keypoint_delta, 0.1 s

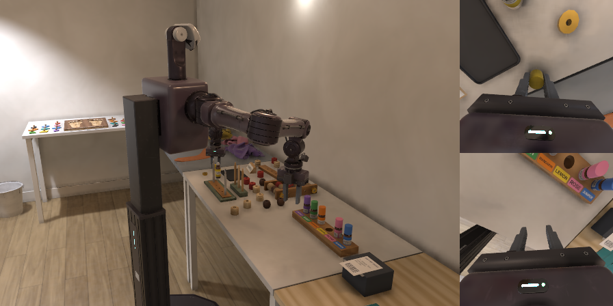R 237 619 1382, 0 100 0, 83 0 -56, 40. L -86 789 2238, 0 100 0, -98 0 21, 28. Base. Camera 809, 0 30 95, 100 0 0

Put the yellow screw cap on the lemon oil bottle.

R500500500 L500489500526500495475500506 B500500500
